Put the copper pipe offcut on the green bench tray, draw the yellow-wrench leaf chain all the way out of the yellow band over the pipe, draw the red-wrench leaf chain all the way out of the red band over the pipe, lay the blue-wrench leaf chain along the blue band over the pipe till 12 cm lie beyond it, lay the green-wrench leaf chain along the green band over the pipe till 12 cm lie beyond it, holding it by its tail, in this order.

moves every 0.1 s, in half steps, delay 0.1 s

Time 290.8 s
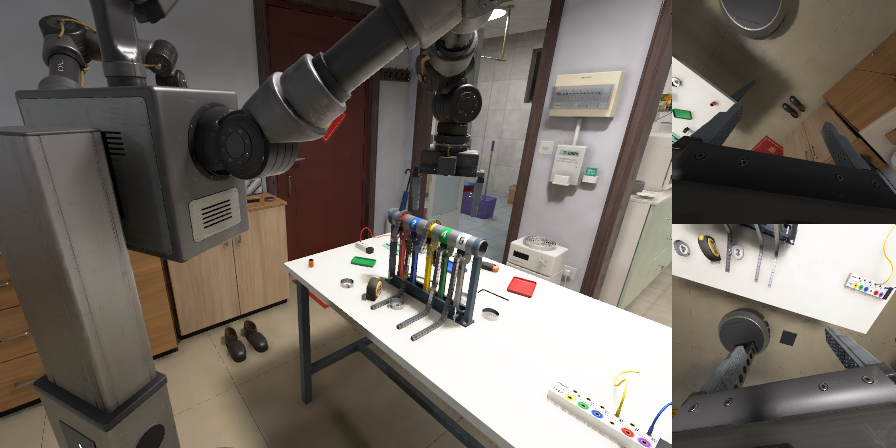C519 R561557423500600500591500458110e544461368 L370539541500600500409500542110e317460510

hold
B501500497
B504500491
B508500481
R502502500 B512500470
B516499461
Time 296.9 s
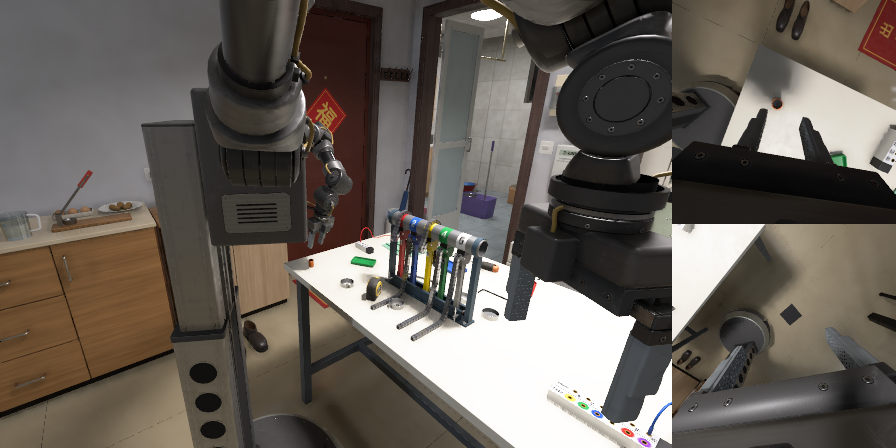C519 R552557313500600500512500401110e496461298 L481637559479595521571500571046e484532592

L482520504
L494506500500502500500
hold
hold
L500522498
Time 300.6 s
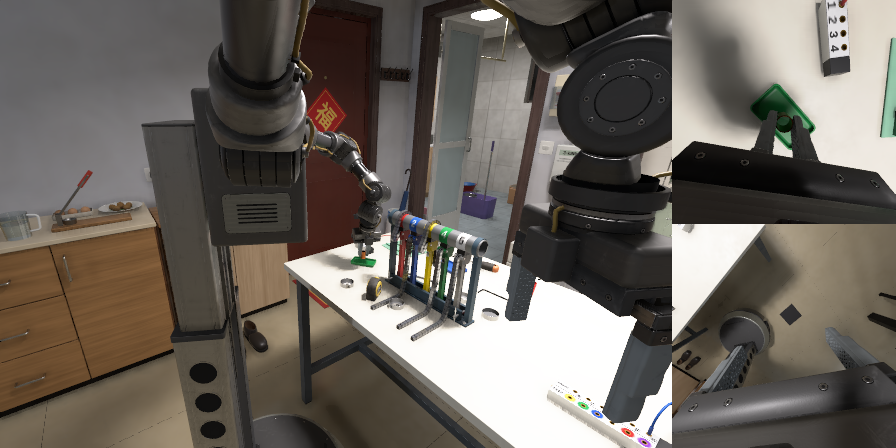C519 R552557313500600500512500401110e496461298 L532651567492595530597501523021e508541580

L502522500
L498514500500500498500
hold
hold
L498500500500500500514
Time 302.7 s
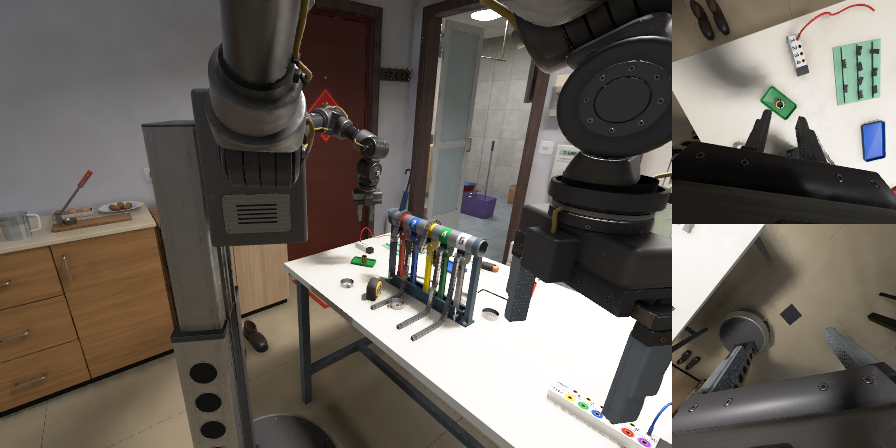C519 R552557313500600500512500401110e496461298 L533608567500597523600499504035e497515589

L514390482488526502500e474426501
L527400467486530504500e496430490
L543410451484532504500e514438484
L556428435482534504500e537440471
L562448424482534504500e551440463
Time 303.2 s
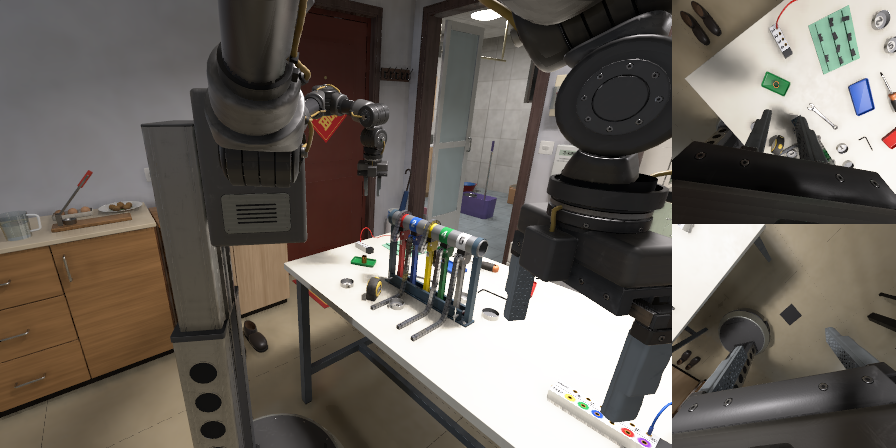C519 R552557313500600500512500401110e496461298 L540581559502599510598500479035e493497588

L568468418484534506500
L570482416484534506500
L574490412484534506500
L574494414486532506500
L574496412486532506500e584488430
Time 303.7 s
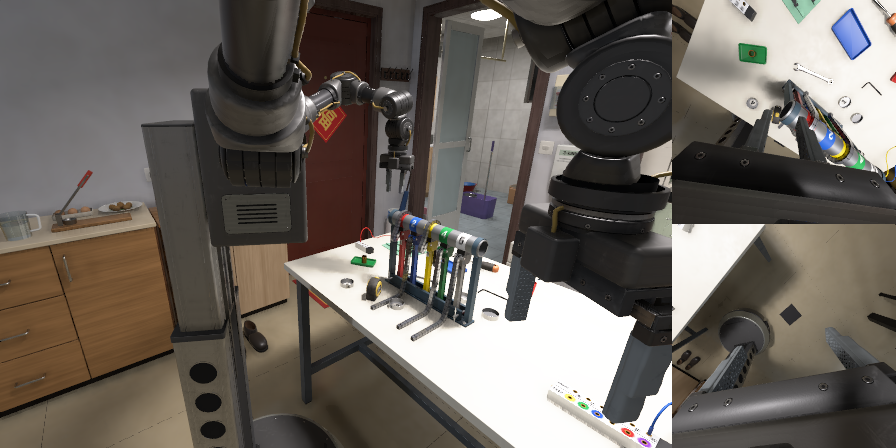C519 R552557313500600500512500401110e496461298 L557575537497600496587501450035e510487576

L574496410486532508500e582490424
L572494412486532508500e582494416
L570494414488532510500
L568496418488530510500
L564498422490528508500
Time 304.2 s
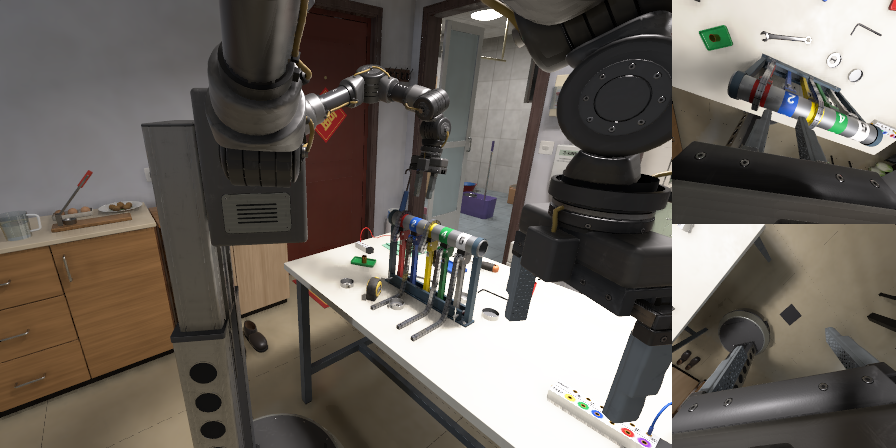C519 R552557313500600500512500401110e496461298 L576574513486598488568501427035e532485554

L553498439492522506500
L535498457496516504500
L518498480498508502500
L504498494
hold
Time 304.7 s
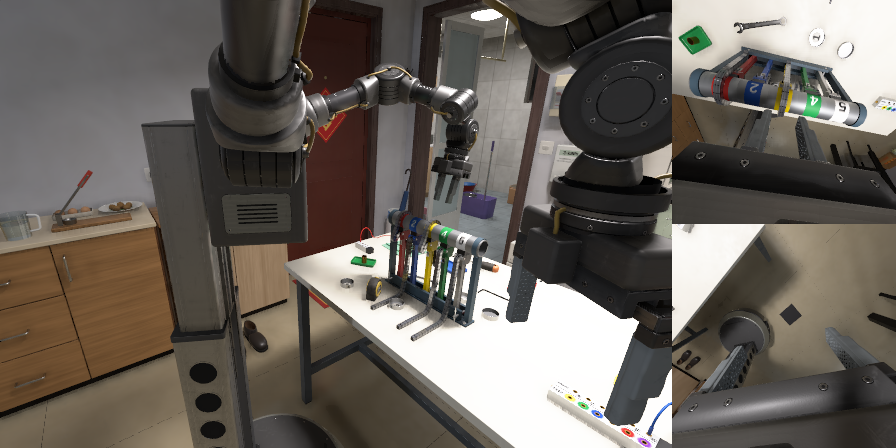C519 R552557312500600500512500401110e496461298 L586573501478597486556500417035e544486534

hold
hold
hold
L504518502
L506540506498500502500
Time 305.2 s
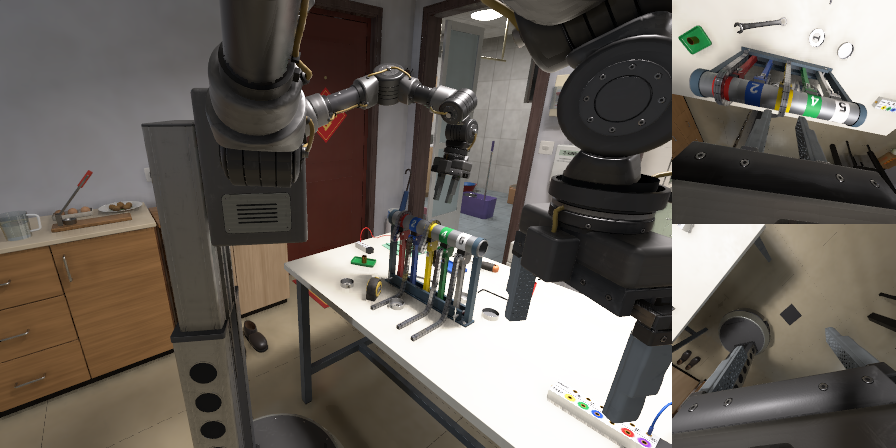C519 R552557312500600500512500401110e496461298 L586573501479597486556500417035e544486534

L510566510496500506500
L512584512494500508500
L510596508492500510500
L506598504490500512500
L500596500488498514500
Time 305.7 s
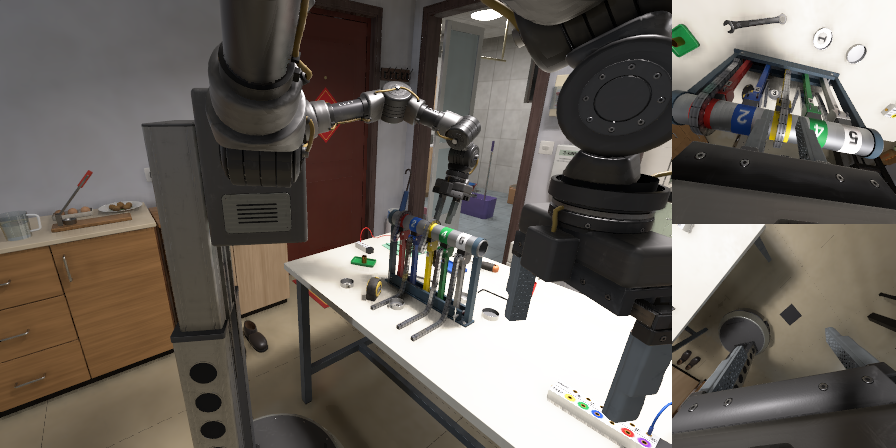C519 R552557313500600500512500401110e496461298 L589593503472594481556500417035e549500530

L494590496488498516500
L492574494490500514500
L492554494492500510500
L494536494494500506500
L494522496496500504500
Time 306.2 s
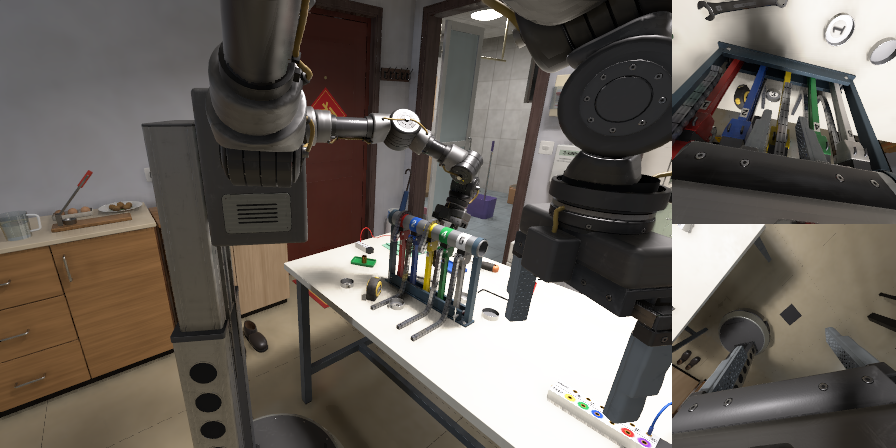C519 R552557312500600500512500401110e496461298 L587613502460588473557500418035e554520520

L496510498
hold
hold
L500500502500500500465
hold
L500500500
